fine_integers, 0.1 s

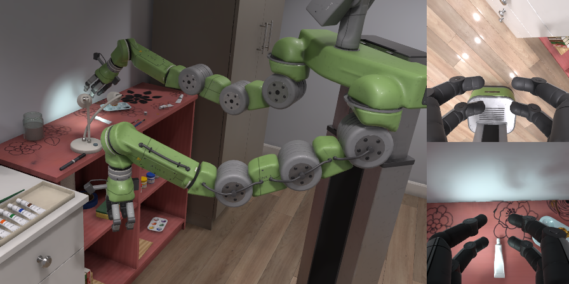R 590 -801 921, 45 -45 -77, -71 -71 0, 28, tips 18 -22 147, 18 22 147, -18 22 147, -18 -22 147. L 626 -43 796, 0 0 -100, 0 -100 0, 32, tips 18 24 130, 18 -24 130, -18 -24 130, -18 24 130. Camera 832 1010 1534, -36 -84 -41, -93 36 9
59021,-80136,92072,25273,-10440,9034,2756,1842,-2160,14675,1842,2195,14674,-1842,2196,14674,-1842,-2187,14677,62647,-4348,79648,-31398,-9,30,3186,1842,2369,13041,1842,-2417,13027,-1842,-2417,13027,-1842,2417,13027

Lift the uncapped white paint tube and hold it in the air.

58957,-80118,89759,25279,-10443,9026,2747,1842,-2157,14679,1842,2166,14704,-1842,2167,14705,-1842,-2165,14708,62663,-4339,77370,-31397,-1,32,3180,1842,2376,13041,1842,-2430,13021,-1842,-2430,13021,-1842,2430,13021
